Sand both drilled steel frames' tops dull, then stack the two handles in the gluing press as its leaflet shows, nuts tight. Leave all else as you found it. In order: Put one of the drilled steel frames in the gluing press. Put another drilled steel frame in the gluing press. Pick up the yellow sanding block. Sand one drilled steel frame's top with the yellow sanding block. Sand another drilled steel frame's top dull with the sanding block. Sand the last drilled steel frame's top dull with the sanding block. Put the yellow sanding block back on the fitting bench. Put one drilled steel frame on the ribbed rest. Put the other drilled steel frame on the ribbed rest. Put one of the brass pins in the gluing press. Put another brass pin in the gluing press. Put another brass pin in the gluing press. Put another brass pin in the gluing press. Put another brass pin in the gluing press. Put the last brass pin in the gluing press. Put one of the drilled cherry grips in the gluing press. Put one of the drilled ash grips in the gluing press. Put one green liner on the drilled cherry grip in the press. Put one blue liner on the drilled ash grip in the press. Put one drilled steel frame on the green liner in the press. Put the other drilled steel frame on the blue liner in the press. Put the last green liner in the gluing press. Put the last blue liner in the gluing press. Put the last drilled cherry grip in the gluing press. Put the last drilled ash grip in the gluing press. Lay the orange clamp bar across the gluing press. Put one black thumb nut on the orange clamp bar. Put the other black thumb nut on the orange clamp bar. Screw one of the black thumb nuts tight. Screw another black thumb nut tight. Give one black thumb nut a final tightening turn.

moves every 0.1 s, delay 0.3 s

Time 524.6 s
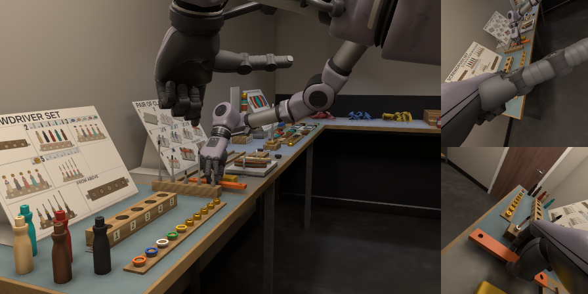C510 R496574541500600500459500409018t514530624i522563625m505563625r488541558l473538554e574508539 L495516377506598484533483407076t622499532i530357597m505460564r489462559l473464555e560487319

R511491523499518500500
R512496526500519500500
R513498528500519500500
R514499529500519500500
R513500529500519500500
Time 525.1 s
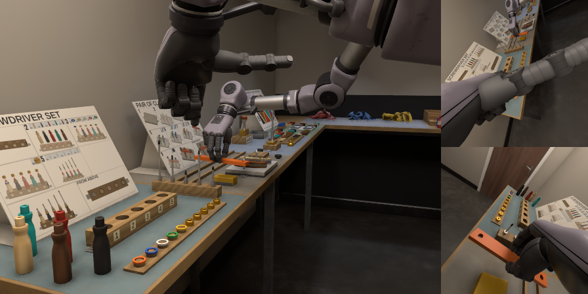C510 R500559549500600500444500417018t515530624i522563625m505563625r488542556l472540552e585506547 L495516377506599484533483407076t622499532i530357597m505460564r489462559l473464555e560487319

R513500529500519500500
R514500529500519500500
R514500529500519500500
R513500528500519501500
R513500528500518501500
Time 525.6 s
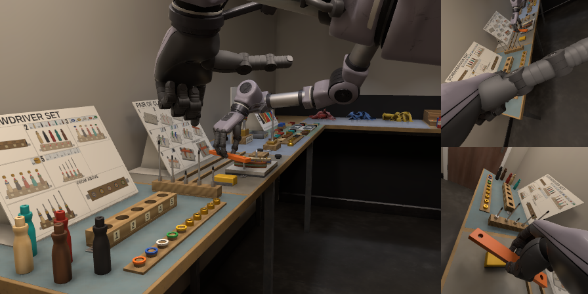C510 R506559563500600500420500440018t515530624i522563625m505563625r488542556l472540552e597503555 L495516377506599484533483407076t622499532i530357597m505460564r489462559l473464555e560487319

R514500529501518500500
R514500529501519500500
R514499530500520500500
R514500529500519500500
R513500529500519500500
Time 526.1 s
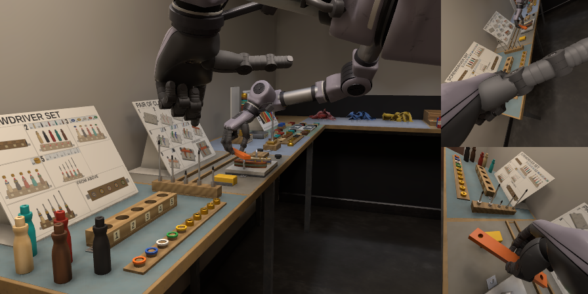C510 R513559578500600500405500470018t515530624i522563625m505563625r488542556l472540552e608497561 L495516377506599484533483407076t622499532i530357597m505460564r489462559l473464555e560487319

R513500529501519500500
R513499529501518500500
R514499529500519500500
R513500527500519500500
R511502524500517500500
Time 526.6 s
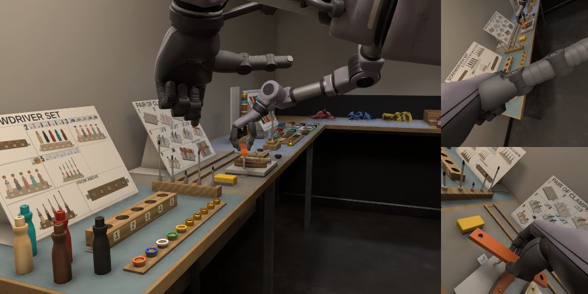C510 R520559594500600500400500505018t515530624i522563625m505563625r488542556l472540552e615491566 L495516377506599484533483407076t622499532i530357597m505460564r489462559l473464555e560487320

R508507517501512500500
R505512511501506500500
R502510504500502500500
hold
R500499501
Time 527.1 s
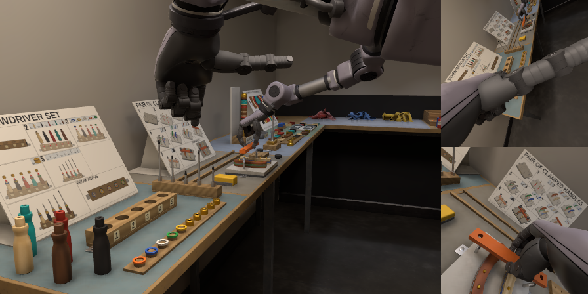C510 R525560607500600500406500534018t515530624i522563625m505563625r488542556l472540552e617486569 L495516377506599484533483407076t622499532i530357597m505460564r489462559l473464555e560487320

Rt505527490i499484494m500487494r500501499l500501499
hold
R502502501
R503505501
R502507501500501501500
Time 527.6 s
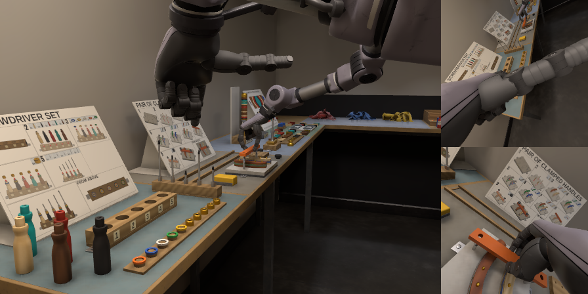C510 R526562608500600500407500536018t515530624i522563625m505563625r488542556l472540551e617488568 L495516377506598484533483407076t622499532i530357597m505460564r489462559l473464555e560487320

R500506500
R500504500500500500500
Rt503528490i499485495m500489496
hold
hold
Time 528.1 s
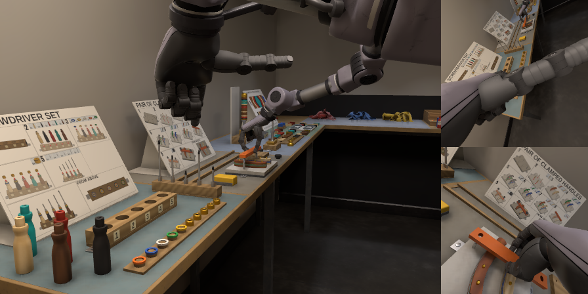C510 R527564608499600500407499536018t516529624i522562625m505562624r488543555l472541551e617489567 L495516377506599484533483407076t622499532i530357597m505460564r489462559l473464555e560487320

R499503500
R498502500
hold
R499500499
R501500498
hold
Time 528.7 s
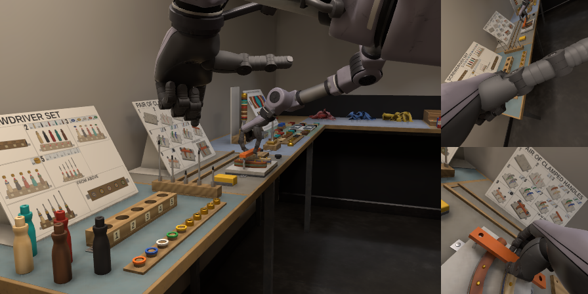C510 R526565608499600500407499536018t515529624i522562625m505563625r488543555l472541551e616490567 L495516377506598484533483407076t622499532i530357597m505460564r489462559l473464555e560487320

R502500499
R502500500
R503500500
R503500501
R502500502
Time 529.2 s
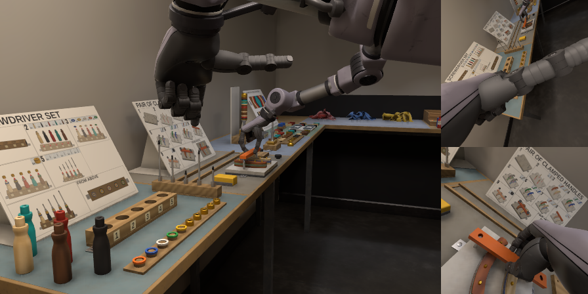C510 R526565608499600500407499536018t515529624i522562625m505563625r488543555l472541551e617490567 L495516377506599484533483407076t622499532i530357597m505460564r489462559l473464555e560487320

R502501503t503526490i499484494m500487494
R501501502
R500501503
R499501503
R499500502
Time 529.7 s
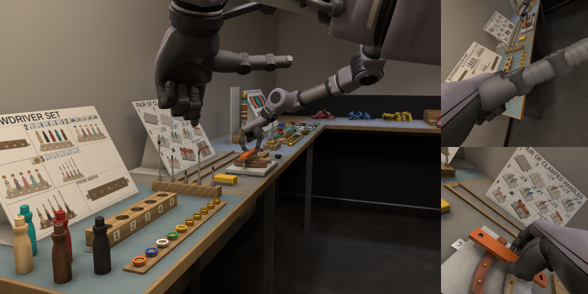C510 R527565608499600500407499536018t515530624i522563626m505563625r488543555l472541551e617490567 L495516377506598484533483407076t622499532i530357597m505460564r489462559l473464555e560487320

R499500501
hold
R500499500
R501499500
hold
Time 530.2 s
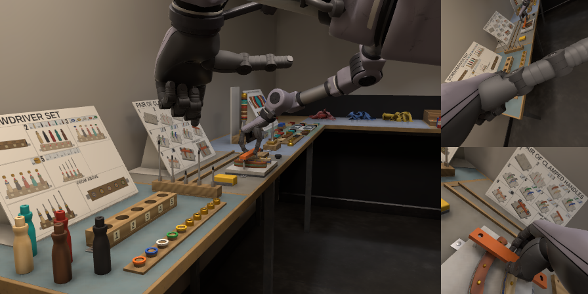C510 R526566608499600500407499536018t515530624i522563625m505563625r488543555l472541551e616490566 L495516377506598484533483407076t622499532i530357597m505460564r489462559l473464555e560487320

R501500500
hold
hold
R500503500
R500507500
R500510500
